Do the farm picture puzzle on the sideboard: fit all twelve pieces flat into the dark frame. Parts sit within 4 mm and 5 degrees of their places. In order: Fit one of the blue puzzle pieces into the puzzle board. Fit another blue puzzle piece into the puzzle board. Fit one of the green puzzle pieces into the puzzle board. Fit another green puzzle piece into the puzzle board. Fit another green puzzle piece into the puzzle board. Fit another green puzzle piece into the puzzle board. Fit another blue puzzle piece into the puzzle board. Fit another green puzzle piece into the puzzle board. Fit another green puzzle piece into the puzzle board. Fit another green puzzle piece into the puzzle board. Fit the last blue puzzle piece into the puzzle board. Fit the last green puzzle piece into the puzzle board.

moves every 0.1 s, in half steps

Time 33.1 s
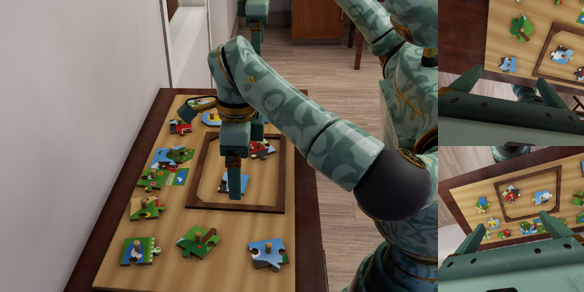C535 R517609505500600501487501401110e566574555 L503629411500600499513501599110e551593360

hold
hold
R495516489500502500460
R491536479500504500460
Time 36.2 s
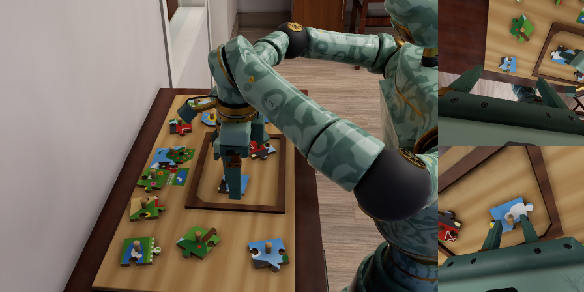C535 R500675467500600500463500407038e540612527 L503630411500600499513501599110e551593360

R502516501
R502506501
hold
hold
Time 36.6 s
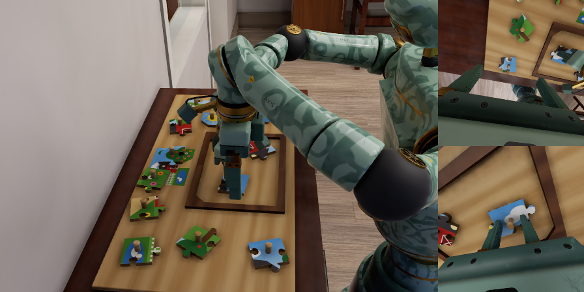C535 R501678467500600500463500407038e540613528 L503630411500600499513501599110e551593360

R500498500500500500462
hold
hold
hold
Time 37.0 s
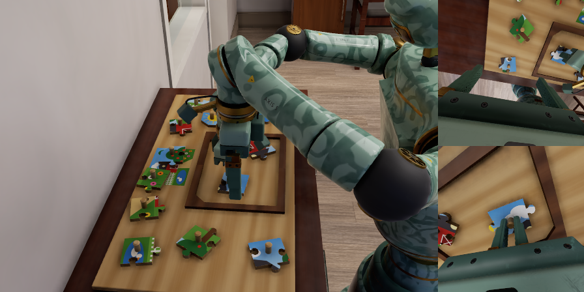C535 R500678467500600500463500407013e540613527 L503630411500600499513501599110e551593360

R503494500
R503476500
R500454500500504500500
R499446502500514500500
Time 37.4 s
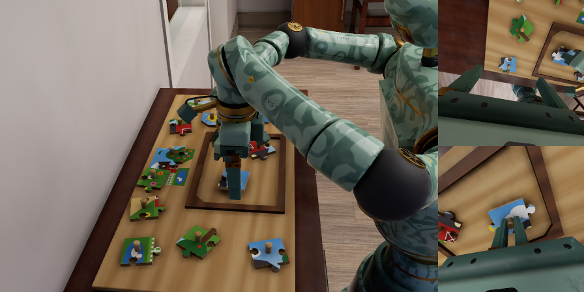C535 R500673467500600500462500408013e540610527 L503630411500600499513501599110e551593360

R498450503500530500500
R494464505500550500500
R491480509501568498500
R490492510501580498500
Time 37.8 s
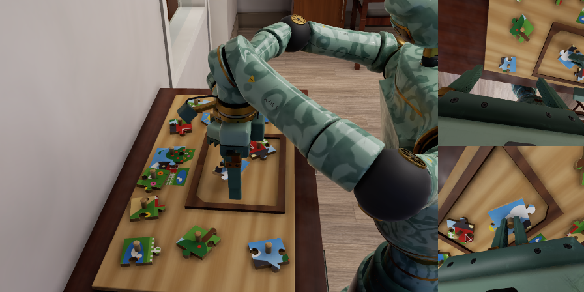C535 R499666468501600500433500426013e541606527 L503630411500600499513501599110e551593360

R489496509502584501500
R489498509502584501500
R489498509500586500500e498512506
R487500511500586500500e496514505
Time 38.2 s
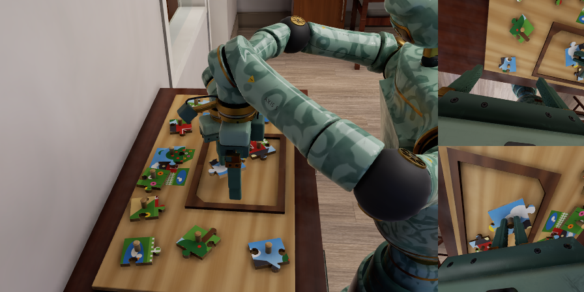C535 R496665470500600500402500479013e541608527 L503630411500600499513501599110e551593360

R487500511500586500500e496512502
R489498509502586501500
R489498509502586501500
R489500509500586500500
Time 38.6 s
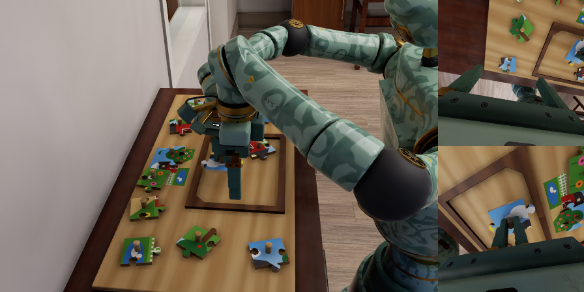C535 R494665472500600500409500540013e540609527 L503629411500600499513501599110e551593360

R489500509500586500500
R490500510500586500500
R490498510500586500500
R487498511500586500500
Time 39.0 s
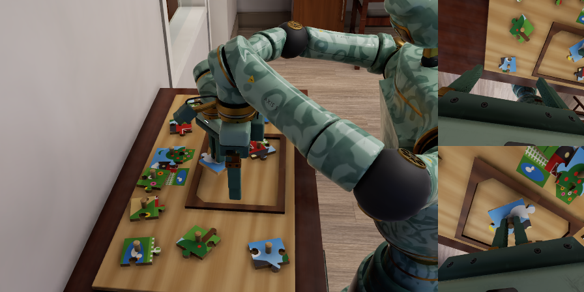C535 R491665474500600500450501587013e540611528 L503630411500600499513501599110e551593360

R487498511502586501500
R489498509502582501500
R490500507500576500500
R494506505500560500500
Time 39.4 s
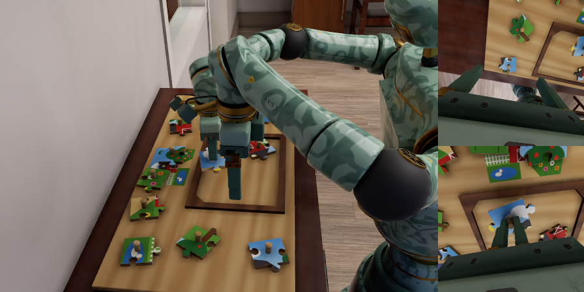C535 R488665476500600500508500600013e540612527 L503630411500600499513501599110e551593360

R496516505500542500500
R498532503500522500500
R499542502
R502532501
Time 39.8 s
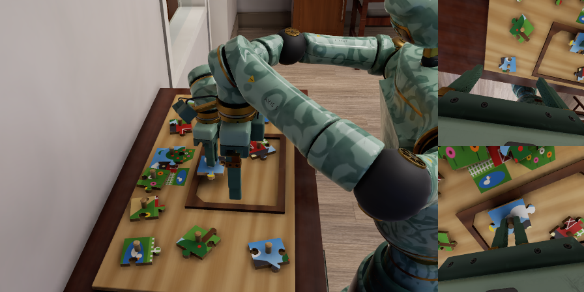C535 R487672476500600500527500596013e539616528 L503630411500600499513501599110e551593360

R502512501
hold
hold
hold
R501500498
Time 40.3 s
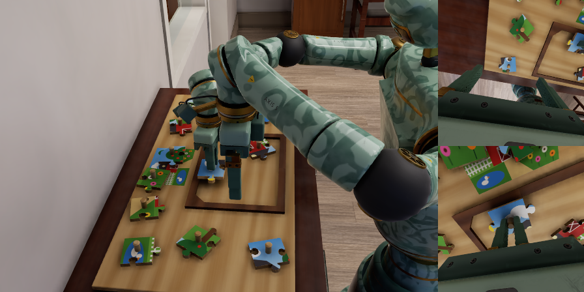C535 R487673477500600500527500596013e539617528 L503630411500600499513501599110e551593360

R504504498502500501500
R504506498
R504508498
R503508500
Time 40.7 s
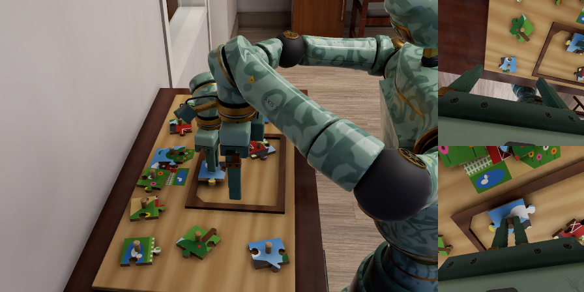C535 R488675476499600500527500596013e539618528 L503630411500600499513501599110e551593360

R502506501
R502504501
R502504501
R502506501
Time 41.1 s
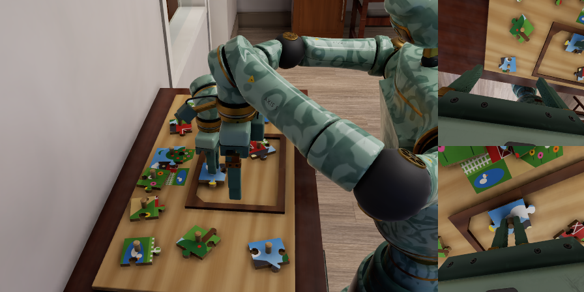C535 R488676476499600500527500596013e539618528 L503630411500600499513501599110e551593360

R500508500
R500508500
R500506500
hold
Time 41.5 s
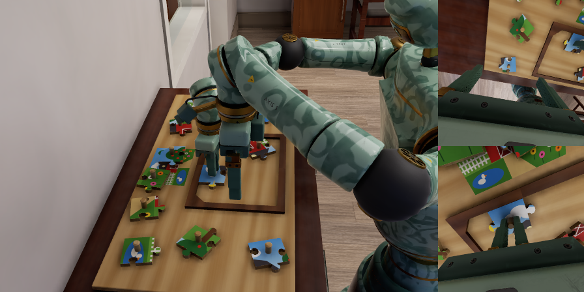C535 R488678476500600500527500596013e539619528 L503630411500600499513501599110e551593360

hold
R502500501502500501525
hold
hold
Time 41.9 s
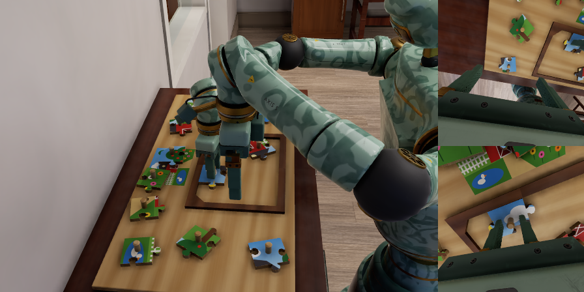C535 R488678476499600501527499596038e539619528 L503630411500600499513501599110e551593360

hold
hold
R501484498
R501462498
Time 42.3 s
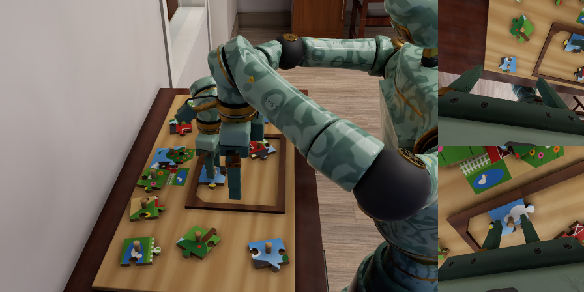C535 R488676476499600501527499596038e539619528 L502630411500600499513501599110e551593360

R491448509499494504500
R473446523501488508500
R446456543501478516500
R422470562502470524500
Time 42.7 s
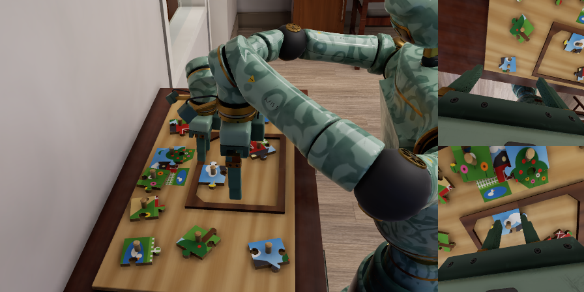C535 R480666482491600501515501599038e540613529 L503630411500600499513501599110e551593360

R408490574503464530500
R403506578502462531500
R416518567500466527500
R437524548499474522500
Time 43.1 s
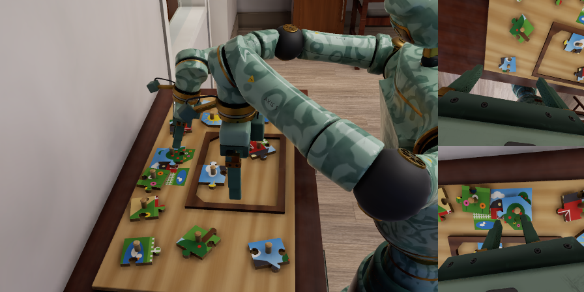C535 R461668497472596497490500600038e539616536 L503630411500600499513501599110e551593360

R464520528498486513500
R487510511498494506500
hold
R501500498
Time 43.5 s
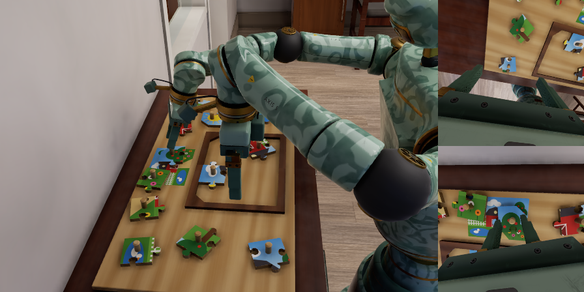C535 R458670500468595495486501599038e539619538 L503630411500600499513501599110e551593360

hold
hold
R500508500
R500522500
R500532500
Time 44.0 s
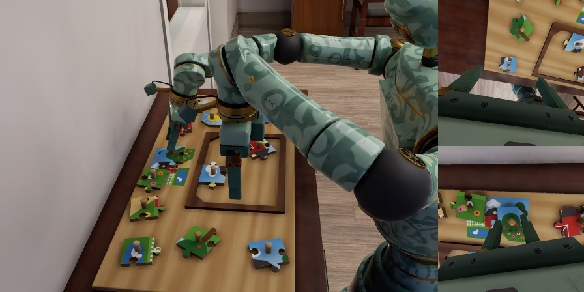C535 R458672499468595495486501599038e539620538 L503630411500600499513501599110e551593360

R500532500
R500522500
R502510501
hold
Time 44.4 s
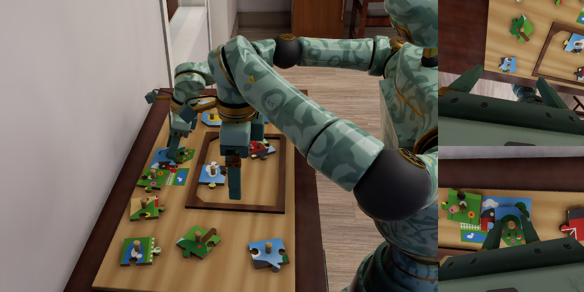C535 R458677499468595495486501599038e539623538 L503630411500600499513501599110e551593360

hold
R501498498500500500462
hold
hold
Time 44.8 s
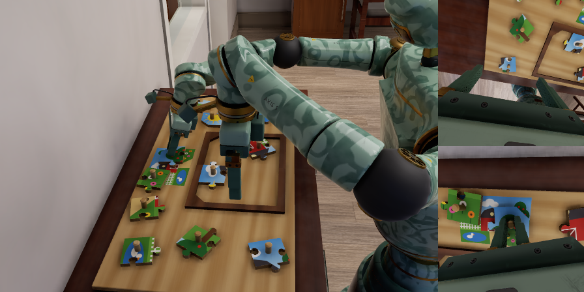C535 R458677499468595495486501599014e539623538 L503630411500600499513501599110e551593360

R502498501
hold
R502484501
R500462500
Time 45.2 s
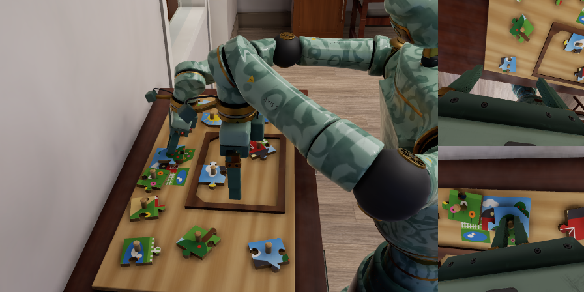C535 R458675500468595495486501599013e539622538 L502630411500600499513501599110e551593360

R514446505
R535446510500502500500e510470544
R562458523500506500500e518472577
R590474533500506500500e528474600
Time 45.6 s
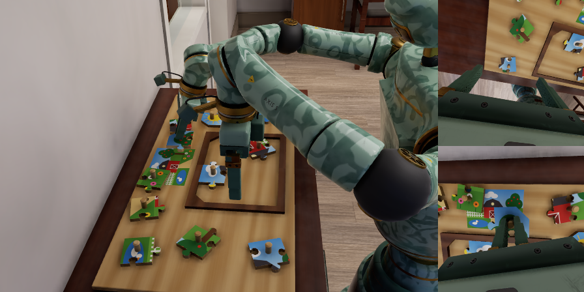C535 R467665503467594496488500599013e541616547 L503630411500600499513500599110e551593360

R608488542501506498500e538480607
R613496543501508498500
R597506536500508497500
R574516527500506497500
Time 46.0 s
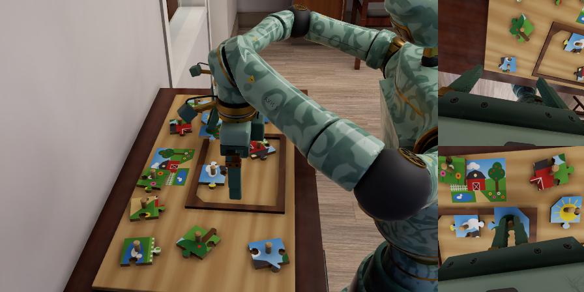C535 R488665511467594497493500600013e550613568 L503629411500600499513501599110e551593360

R544530515
R518544506
R504540501
R502522501
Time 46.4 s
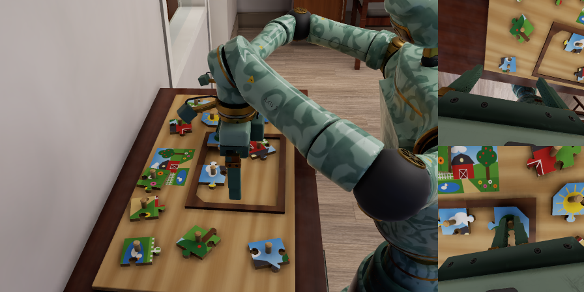C535 R491673512468595498494500600013e552617572 L502630411500600499513501599110e551593360

hold
hold
hold
hold
R501502498
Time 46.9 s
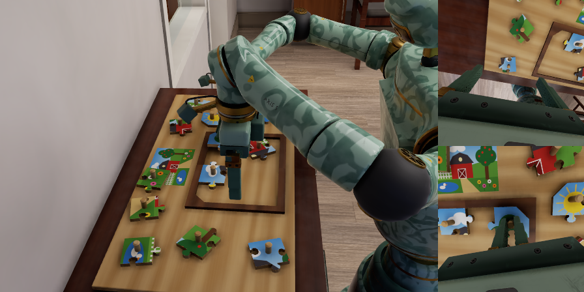C535 R491673512468595498494500600013e552617572 L503630411500600499513501599110e551593360

R501506498499500502500
R501508498
R501506498
R501504498
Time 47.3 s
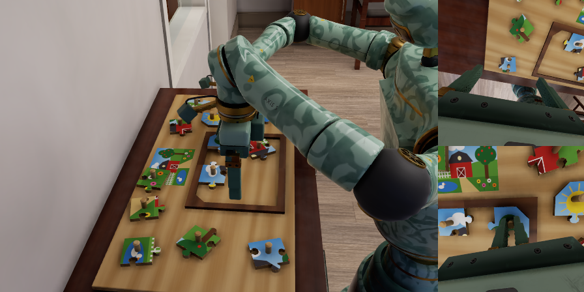C535 R491675512467594497494501600013e552618572 L503630411500600499513501599110e551593360

R501504498
R502506501
R502506501
R502506501
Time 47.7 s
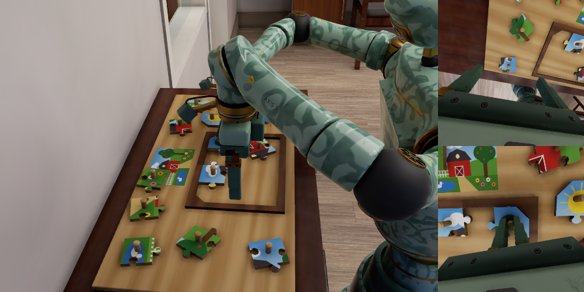C535 R491676512467594497494501600013e552619572 L503630411500600499513501599110e551593360

R500506500
R500506500
hold
hold
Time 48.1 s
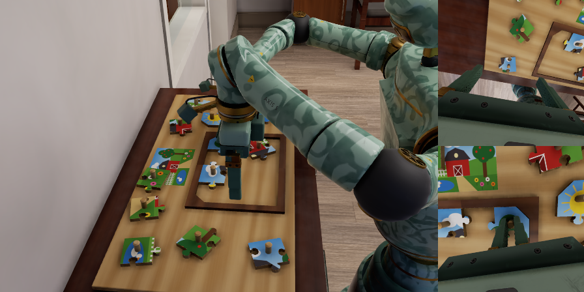C535 R491677512467594497494501600013e552620572 L503630411500600499513501599110e551593360

R503500500500500500525
hold
hold
hold
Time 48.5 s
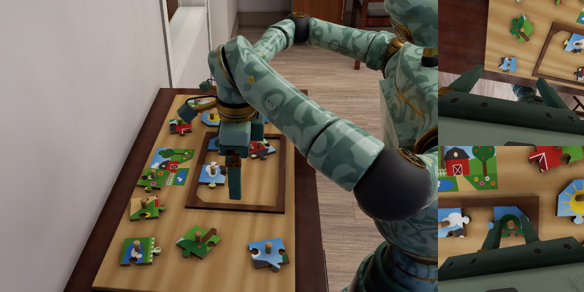C535 R491677512467594497494501600038e552620572 L503630411500600499513501599110e551593360

R500494500
R500474500
R499452504
R495444521500504497500
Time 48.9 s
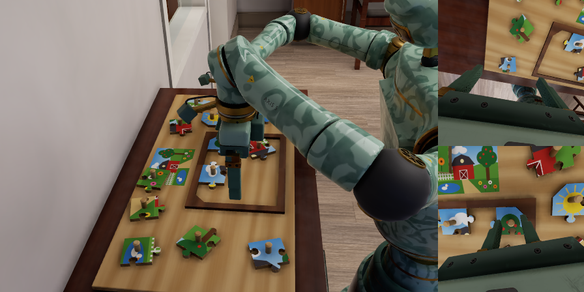C535 R491671512467594497494501600038e552617572 L503630411500600499513501599110e551593360

R486450542501506496500
R475466571500510493500
R469480594500512490500
R464490607499514487500
